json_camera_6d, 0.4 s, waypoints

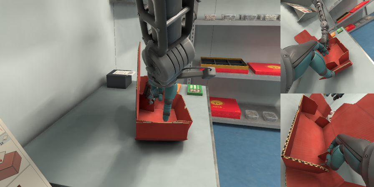R 40 45 899, -35 88 33, -49 13 -86, 0, tips 14 38 104, 19 51 108, 7 45 63, -10 43 55. L 66 34 590, -1 83 56, -2 56 -83, 70, tips 15 -4 124, 24 -89 125, 6 -90 125, -10 -40 66. Base. Camera 1254, 0 -94 -35
{"right": {"position": [0.040, 0.045, 0.899], "rotation": [0.798, 0.462, -0.388, -0.494, 0.130, -0.860], "gripper": 0.000, "thumb": [0.014, 0.038, 0.104], "index": [0.019, 0.051, 0.108], "middle": [0.007, 0.045, 0.063], "ring": [-0.010, 0.043, 0.055]}, "left": {"position": [0.066, 0.034, 0.590], "rotation": [1.000, 0.017, -0.012, -0.019, 0.563, -0.827], "gripper": 0.070, "thumb": [0.015, -0.004, 0.124], "index": [0.024, -0.089, 0.125], "middle": [0.006, -0.090, 0.125], "ring": [-0.010, -0.040, 0.066]}, "base": [0.000, 0.000, 0.000]}

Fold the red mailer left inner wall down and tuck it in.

{"right": {"position": [0.039, 0.053, 0.903], "rotation": [0.802, 0.458, -0.382, -0.489, 0.139, -0.861], "gripper": 0.000, "thumb": [0.021, 0.058, 0.092], "index": [0.024, 0.031, 0.091], "middle": [0.007, 0.045, 0.062], "ring": [-0.010, 0.043, 0.055]}, "left": {"position": [0.066, 0.045, 0.575], "rotation": [1.000, 0.012, -0.019, -0.022, 0.640, -0.768], "gripper": 0.070, "thumb": [0.015, -0.005, 0.124], "index": [0.023, -0.089, 0.125], "middle": [0.006, -0.090, 0.125], "ring": [-0.010, -0.040, 0.066]}, "base": [0.000, 0.000, 0.000]}
